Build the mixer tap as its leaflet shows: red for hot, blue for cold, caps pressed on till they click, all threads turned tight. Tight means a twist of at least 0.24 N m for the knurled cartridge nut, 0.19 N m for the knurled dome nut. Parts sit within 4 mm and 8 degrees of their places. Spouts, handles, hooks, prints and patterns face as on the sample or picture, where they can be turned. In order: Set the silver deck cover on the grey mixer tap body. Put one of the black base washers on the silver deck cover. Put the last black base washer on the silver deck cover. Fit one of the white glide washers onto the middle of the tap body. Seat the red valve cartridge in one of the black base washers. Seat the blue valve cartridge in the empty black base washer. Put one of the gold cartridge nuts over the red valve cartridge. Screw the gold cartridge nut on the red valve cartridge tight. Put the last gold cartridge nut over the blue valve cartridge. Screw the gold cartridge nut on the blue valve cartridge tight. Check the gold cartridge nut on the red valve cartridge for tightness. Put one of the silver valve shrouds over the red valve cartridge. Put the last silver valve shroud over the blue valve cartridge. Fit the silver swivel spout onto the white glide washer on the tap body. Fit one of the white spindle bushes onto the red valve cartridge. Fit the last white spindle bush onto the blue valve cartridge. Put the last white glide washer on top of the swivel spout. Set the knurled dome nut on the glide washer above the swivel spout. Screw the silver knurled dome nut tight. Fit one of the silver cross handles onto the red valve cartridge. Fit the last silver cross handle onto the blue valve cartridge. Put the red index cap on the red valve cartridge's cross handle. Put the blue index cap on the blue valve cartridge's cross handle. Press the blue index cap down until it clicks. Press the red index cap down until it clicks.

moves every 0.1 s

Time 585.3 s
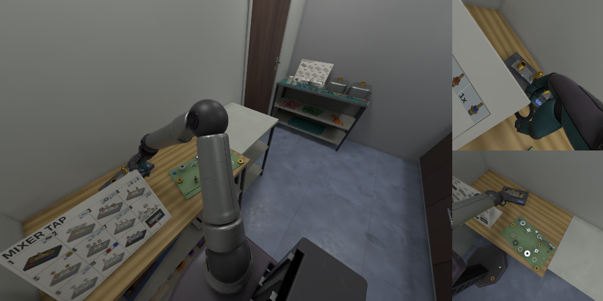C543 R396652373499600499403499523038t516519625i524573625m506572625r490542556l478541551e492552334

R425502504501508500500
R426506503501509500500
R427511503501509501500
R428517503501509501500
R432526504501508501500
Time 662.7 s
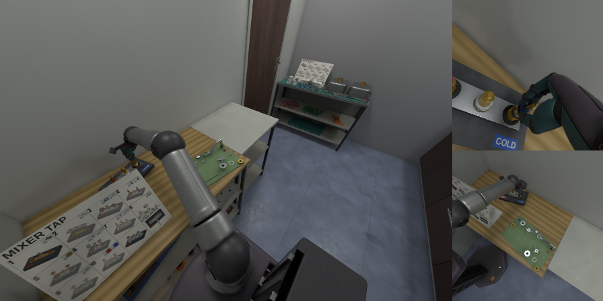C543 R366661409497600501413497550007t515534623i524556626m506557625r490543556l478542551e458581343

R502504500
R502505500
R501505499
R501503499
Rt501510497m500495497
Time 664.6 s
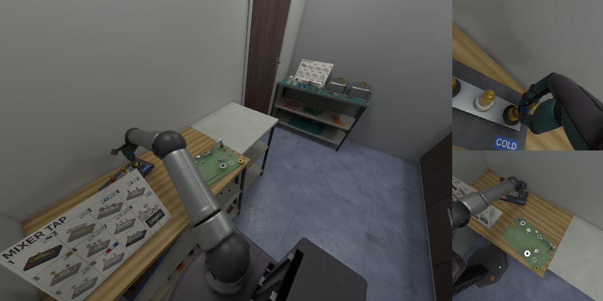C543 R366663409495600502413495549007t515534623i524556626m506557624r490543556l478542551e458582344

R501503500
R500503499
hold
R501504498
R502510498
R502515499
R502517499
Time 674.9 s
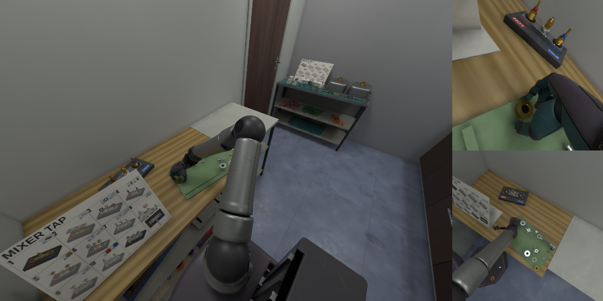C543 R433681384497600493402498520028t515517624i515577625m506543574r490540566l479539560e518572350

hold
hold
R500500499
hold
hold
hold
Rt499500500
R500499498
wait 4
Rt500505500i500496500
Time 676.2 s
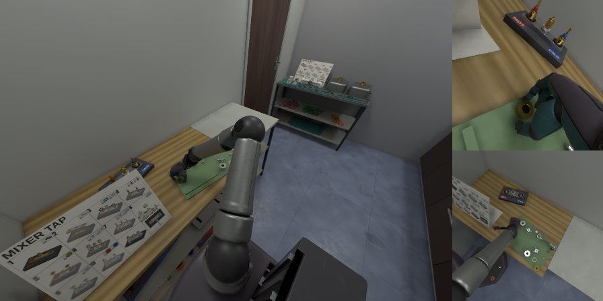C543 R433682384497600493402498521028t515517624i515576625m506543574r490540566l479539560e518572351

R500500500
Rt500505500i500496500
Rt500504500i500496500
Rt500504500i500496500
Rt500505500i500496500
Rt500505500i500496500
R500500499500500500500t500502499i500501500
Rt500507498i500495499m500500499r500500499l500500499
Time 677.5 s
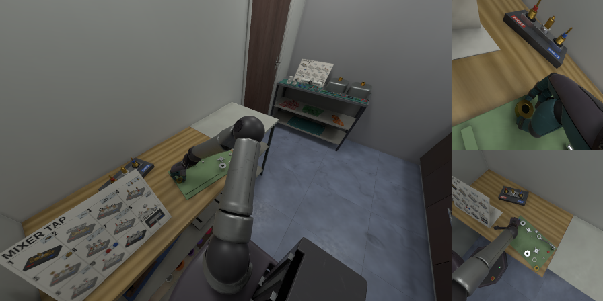C543 R433682385497600493402498521016t515525624i515569625m506543570r490540562l479539556e518572351

R500484499m500500497r500500497l500500498
R500478499m500500497r500500497l500500498
R500477499
R500477499m500500497r500501498l500501498
R500481499
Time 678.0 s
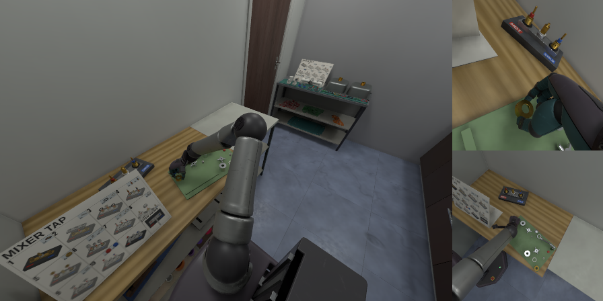C543 R433675384497600493402498521016t515525624i516569625m506543566r491540558l479540553e518567348

hold
Rt502514497m500501498r499501499l500501499
hold
hold
R497491499m500501500r500501499
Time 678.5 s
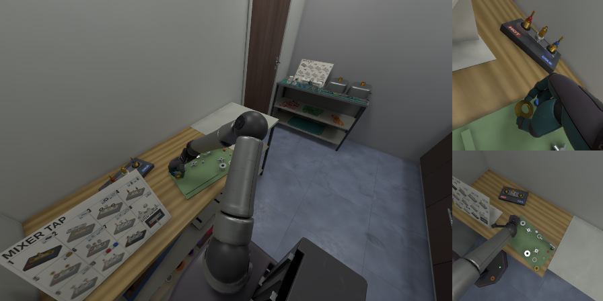C543 R433672384497600493402498521017t515525624i516569625m506544563r490541557l478542551e518566346

R491483498
R475472496
R459467494
R444467492
R436470490
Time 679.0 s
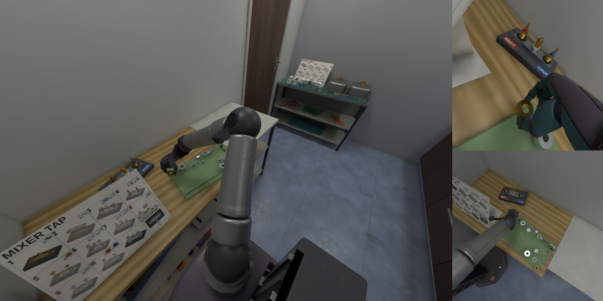C543 R423663383497600493402498521017t515525624i516569625m506545563r490542556l478542551e510561344

R431475490
R429478489
R428482490
R428484490
R428487490
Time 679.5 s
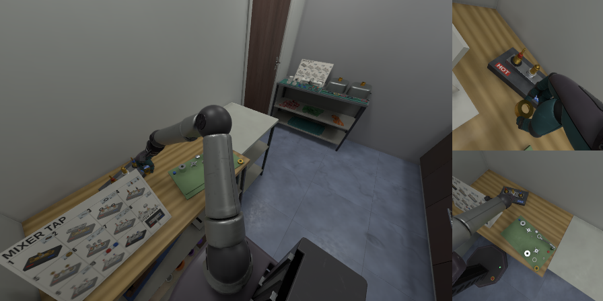C543 R398656381497600492402499521017t515525624i516569625m506545563r490542556l478542551e492560343

R427489489
R427491489
R427492489
R427496490
R430499490
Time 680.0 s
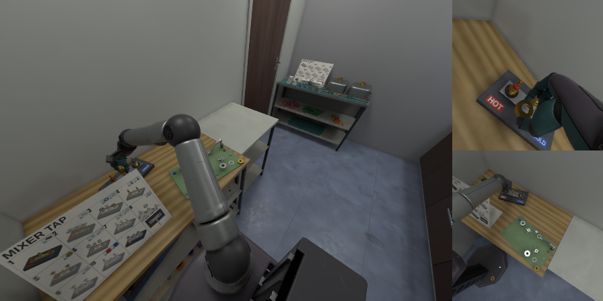C543 R369653378497600492402499521017t515525624i516569625m506545563r490542556l478542551e470567340

R442504492
R458507493
R477507496
hold
hold
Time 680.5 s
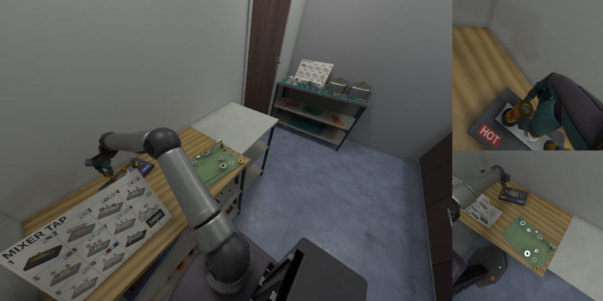C543 R353655375497600493402499521017t515525624i516569625m506545563r490542556l478542551e457575338

hold
hold
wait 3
R502499501
hold
hold
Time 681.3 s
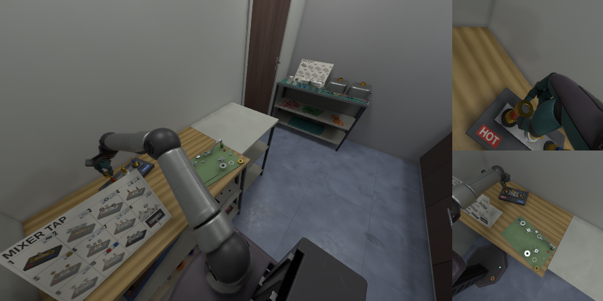C543 R353655376497600493402498521017t515525624i516569625m506545563r490542556l478542551e457575338

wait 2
R501501500
R501505501
R501511501
R501517500
R501521500
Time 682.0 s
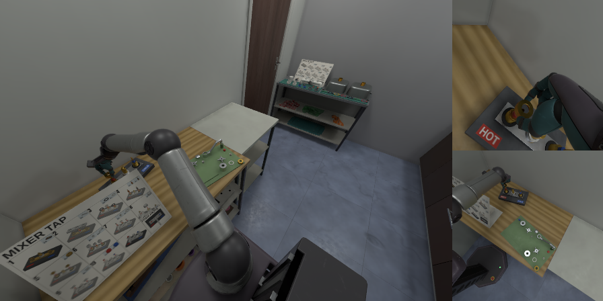C543 R352658376497600493402498521017t515525624i516569625m506545563r490542556l478542551e456577339

R501522500
R501518500
R501514500
R502507499501500501500
hold
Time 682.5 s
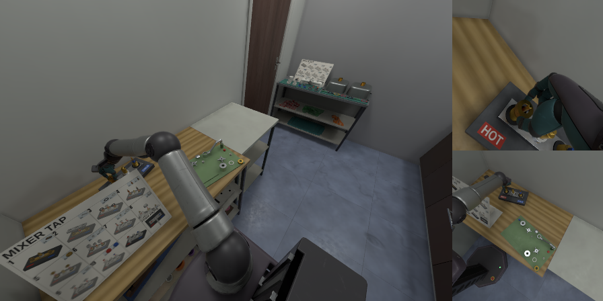C543 R352665376497600493402498521017t515525624i516569625m506545563r490542556l478542551e455580341

hold
R501499500500500500500
hold
hold
hold
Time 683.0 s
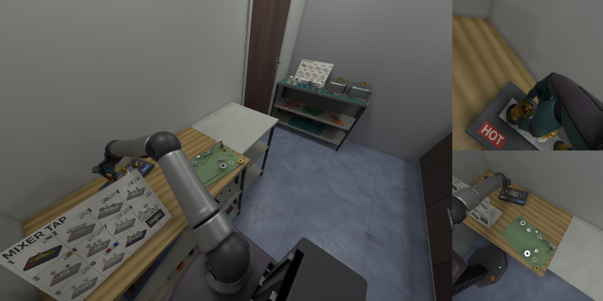C543 R353665376496600493402498521017t515525624i516569625m506545563r490542556l478542551e455580341

hold
R501500499
R501501499
R501504499
R501505500
R501507500
R501507500
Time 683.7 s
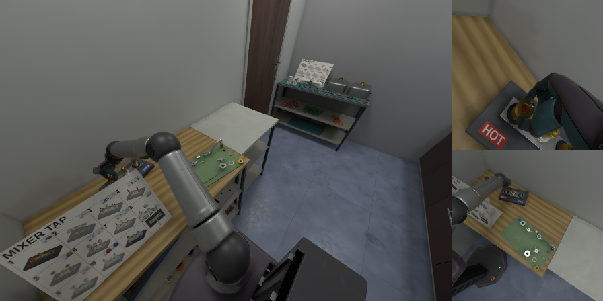C543 R353667376496600493402498521017t515525624i515569625m506545563r490542556l478542551e455581341

hold
hold
R501500500
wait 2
Rt501509498i501491498m500500501r500500501l500500501
Rt500498500i500502500m500500502r500499502
Rt499495500i501505500m500500503r500499502l500499502
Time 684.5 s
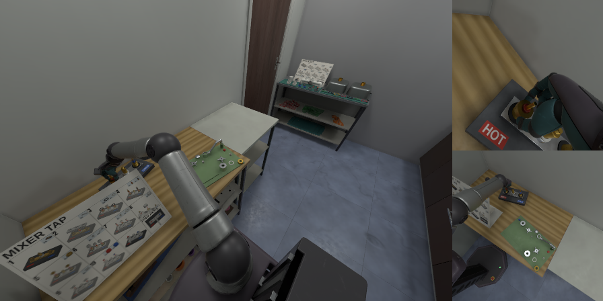C543 R352668376496600493402498521018t515524624i515569625m506545564r490542557l478542552e455582341

Rt494497500i506503500r500500502
Rt487501500i513499500m500500502r500500502l501499502
Rt483507500i516493500m500500502r500500502
Rt486509500i513492500
Rt495510500i504491500r500500501l500500501
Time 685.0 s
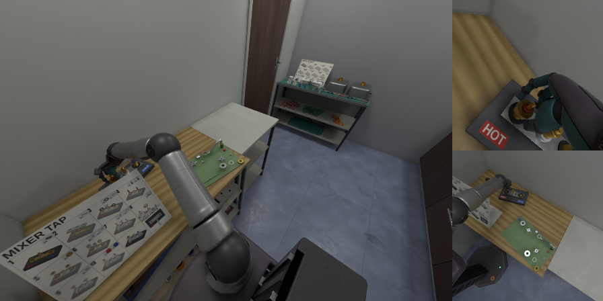C543 R353669376496600493402498521017t499524625i531568625m506545567r490541560l479540554e455582341

Rt505512499i497489498m500500501r500500501
Rt510513499i492487497l500500501
R501499499t511508500i493491497r500500501
Rt511507500m500500501
Rt512507500i493492497
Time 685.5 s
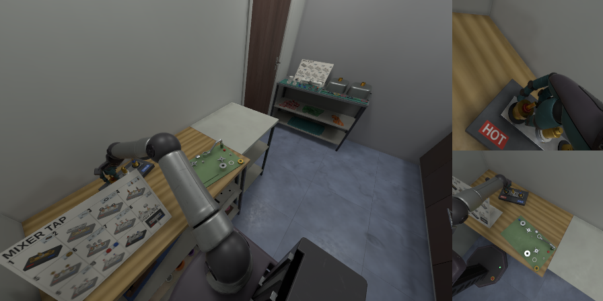C543 R353669376496600493402498521007t499531625i531562625m506545569r490541562l478540555e455582341

Rt513508499i493492497
Rt514508498i492492496l501500501
Rt514509497i491491496
Rt514511497i491490496
Rt514512497i493489497
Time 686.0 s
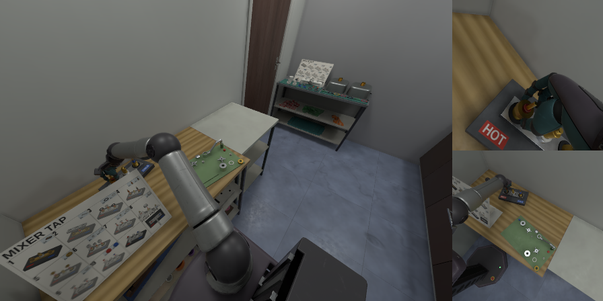C543 R353669376496600493402498521016t509525625i521567625m506545569r490541562l479540556e455582341

Ri496488497
Rt505500499i496501500r500500501
Rt503497499i498503500m500500501
Rt502496500i499504500
Rt498497500i503503500
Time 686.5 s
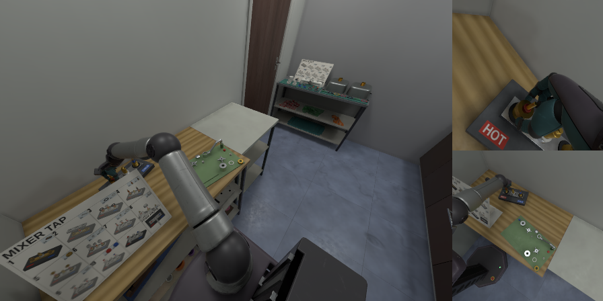C543 R353669376496600493402498521022t517521624i514571626m506545570r490541563l479540556e455582341

Rt489500500i510500500
Rt482505500i516495500
Rt482509500i516492500
Rt490510500i509491500
Rt501511500i501490499
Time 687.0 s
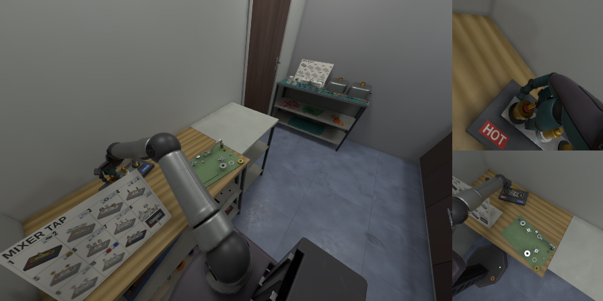C543 R353669376496600493402498521013t496527625i534565626m506545570r490541563l479540556e455582341

Rt509513499i494488497
Rt510513499i492488496
Rt511508500i493491497
Rt512507500i494492497
Rt513507499i493492497
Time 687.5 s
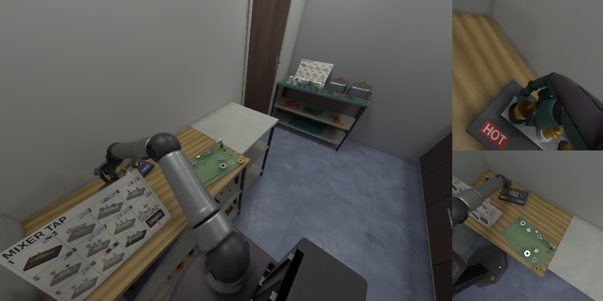C543 R353669376496600493402498521008t499531625i530562625m506545570r490541563l479540556e455582341

Rt514508498i492492496
Rt514509497i491492496
Rt514510497i491491496
Rt513512497i492490497
Rt512513497
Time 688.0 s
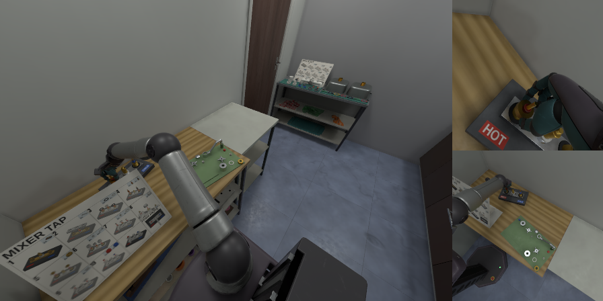C543 R353669376496600493402498521017t511524625i518568625m506545570r490541563l479540556e455582341

Ri498488497
Rt503499499i498502500
Rt502496499i499505500
R501499499t499496500i500505500
Rt492498500i507502500
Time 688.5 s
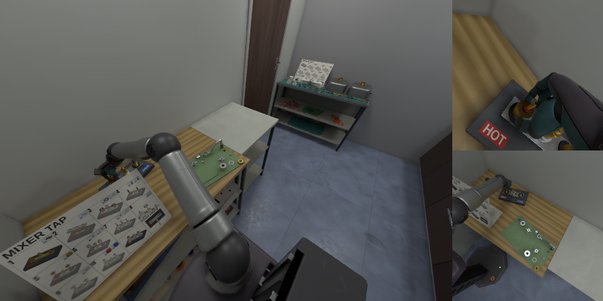C543 R353669376496600493402498521023t517521624i515572625m506545570r490541563l479540556e455582341

Rt484503500i514497500
Rt482508500i518492500
Rt487510500i512491500
Rt497511500i504490499
Rt506512500i496489498
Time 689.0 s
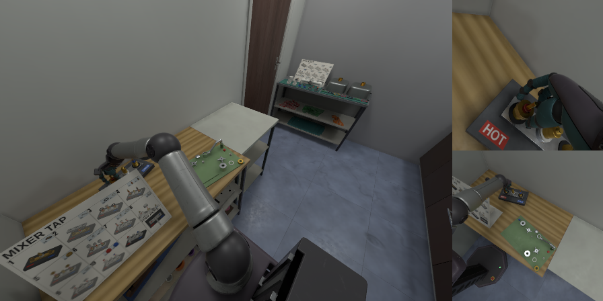C543 R352669376496600493402498521010t496529625i534563625m506545570r490541563l479540556e455582341

Rt510513499i492487497
Rt511509500i493491498
Rt511508499
Rt512508499i493492497
Rt513508498i492492496
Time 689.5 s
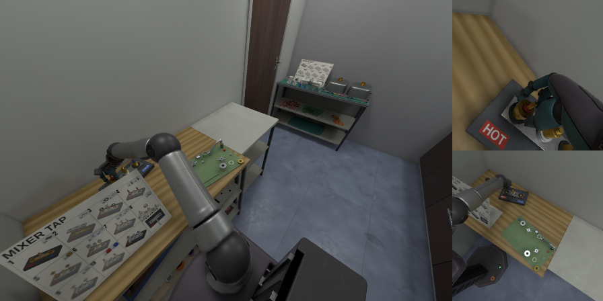C543 R352669376496600493402498521009t500529625i530562626m506545570r490541563l479540556e455582341

Rt514509498i492492496
Rt514511497i492492496
Rt513512496i492490496
Rt512513496i493489496
Rt510514496i496488497
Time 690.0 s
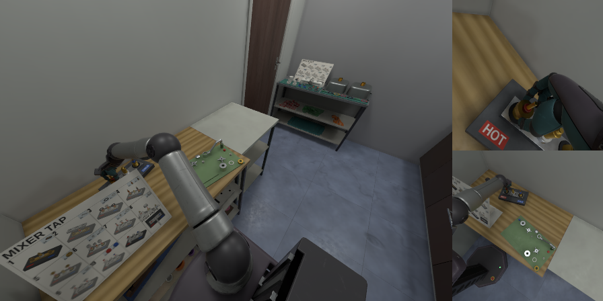C543 R353669376496600493402498521017t513524625i517568625m506545570r490541563l479540556e455582341

Rt504500500i497501500
Rt502497499i498504500
Rt501496500i499505500
Rt496498500i504503500
Rt487501500i512499500
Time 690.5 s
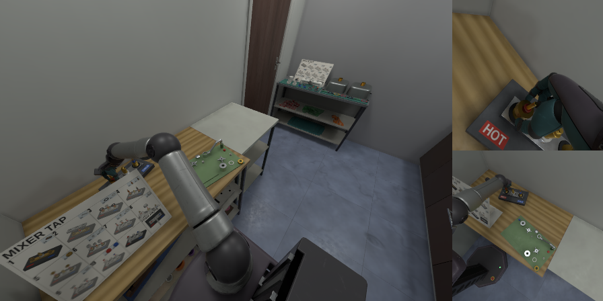C543 R352669376496600493402498521024t516520625i515573625m506545570r490541563l479540556e455582341

Rt482506500i518494500
Rt483509500i515492500
Rt493510500i507491500
Rt502512500i498489499
Rt509513499i493487497
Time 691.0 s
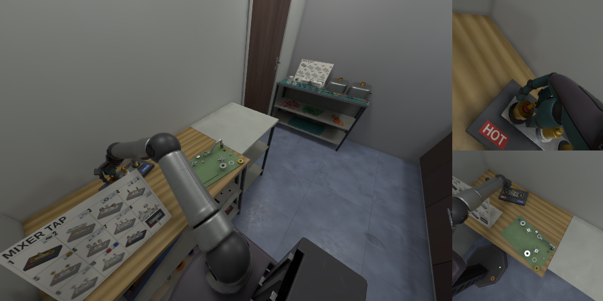C543 R353669376496600493402498521007t497531625i533561625m506545570r490541563l479540556e455582341

Rt512509500i493490497
Ri494492497
Rt512507500i494492497
Rt512508499i492492497
Rt513508498i491492496
